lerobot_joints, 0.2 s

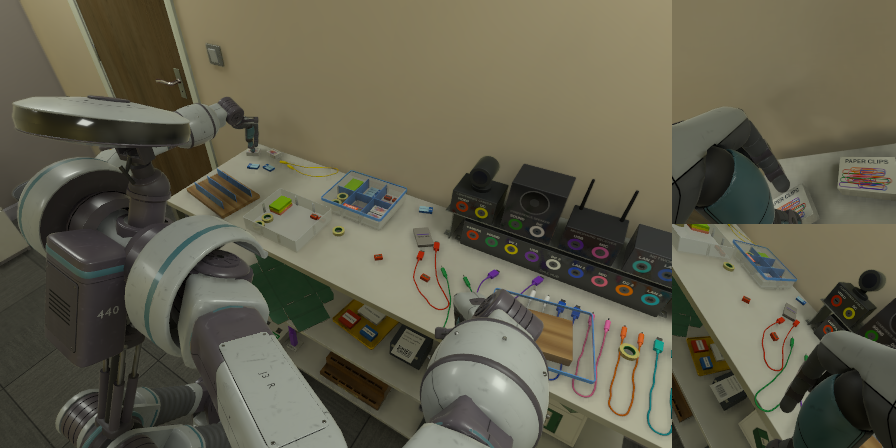R joints 86 122 -77 125 120 -37 -41, 392 -567 164, 1 -1 -100, 87 50 0, 19, tips 21 31 153, 23 86 155, 9 55 93. L joints 91 53 -62 63 50 -58 42, 918 594 42, 1 0 -100, -88 -47 -1, 11, tips 21 -36 153, 23 -80 155, 9 -54 93. Torso joints 431. Base. Camera -162 -666 943, 60 46 -65, 58 -82 -5
{"right_j1.pos": 86.2, "right_j2.pos": 122.5, "right_j3.pos": -76.5, "right_j4.pos": 125.5, "right_j5.pos": 120.3, "right_j6.pos": -37.5, "right_j7.pos": -41.3, "right_grip.pos": 16, "right_thumb_x.pos": 21.4, "right_thumb_y.pos": 30.8, "right_thumb_z.pos": 153.4, "right_index_x.pos": 22.7, "right_index_y.pos": 85.6, "right_index_z.pos": 154.7, "right_middle_x.pos": 8.5, "right_middle_y.pos": 54.6, "right_middle_z.pos": 93.1, "left_j1.pos": 91.2, "left_j2.pos": 53.1, "left_j3.pos": -62.2, "left_j4.pos": 63.3, "left_j5.pos": 49.7, "left_j6.pos": -58.2, "left_j7.pos": 42.0, "left_grip.pos": 9, "left_thumb_x.pos": 21.5, "left_thumb_y.pos": -36.0, "left_thumb_z.pos": 153.3, "left_index_x.pos": 23.4, "left_index_y.pos": -80.2, "left_index_z.pos": 154.6, "left_middle_x.pos": 8.5, "left_middle_y.pos": -54.4, "left_middle_z.pos": 93.0, "t1.pos": 431.0, "forward.pos": 0.0, "left.pos": 0.0, "turn_left.pos": 0.0}

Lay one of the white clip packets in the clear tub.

{"right_j1.pos": 86.2, "right_j2.pos": 122.4, "right_j3.pos": -76.5, "right_j4.pos": 125.5, "right_j5.pos": 120.3, "right_j6.pos": -37.5, "right_j7.pos": -41.3, "right_grip.pos": 16, "right_thumb_x.pos": 21.6, "right_thumb_y.pos": 30.6, "right_thumb_z.pos": 153.4, "right_index_x.pos": 22.1, "right_index_y.pos": 85.3, "right_index_z.pos": 154.7, "right_middle_x.pos": 8.5, "right_middle_y.pos": 54.5, "right_middle_z.pos": 93.2, "left_j1.pos": 90.8, "left_j2.pos": 53.0, "left_j3.pos": -62.2, "left_j4.pos": 63.1, "left_j5.pos": 49.4, "left_j6.pos": -57.7, "left_j7.pos": 42.2, "left_grip.pos": 9, "left_thumb_x.pos": 21.5, "left_thumb_y.pos": -36.0, "left_thumb_z.pos": 153.3, "left_index_x.pos": 23.3, "left_index_y.pos": -80.4, "left_index_z.pos": 154.7, "left_middle_x.pos": 8.4, "left_middle_y.pos": -54.5, "left_middle_z.pos": 92.3, "t1.pos": 431.0, "forward.pos": -0.2, "left.pos": -0.1, "turn_left.pos": 0.0}
